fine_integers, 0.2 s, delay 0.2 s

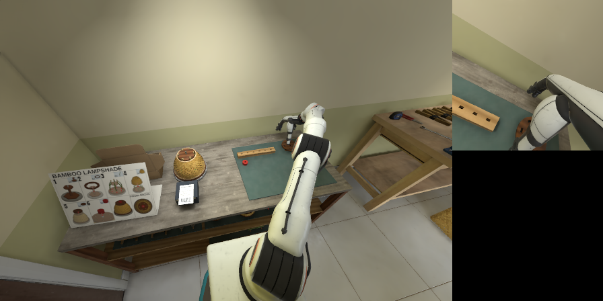R 768 -427 133, -2 10 -99, 100 -5 -2, 136, tips 21 -16 175, 34 149 177, 9 149 178, -14 57 94, -30 56 84. Base. Camera 22 138 823, 69 -14 -71, -19 -98 0
76807,-42735,13349,-22176,-21027,-866,13630,2100,-1624,17499,3380,14886,17683,880,14902,17788,-1431,5692,9411,-3010,5550,8431,0,0,0

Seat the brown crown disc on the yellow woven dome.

76319,-49761,11339,-24365,-19510,-90,13630,2110,-1627,17498,3367,14803,17695,877,14922,17786,-1441,5699,9397,-2962,5546,8446,1,-4,-1
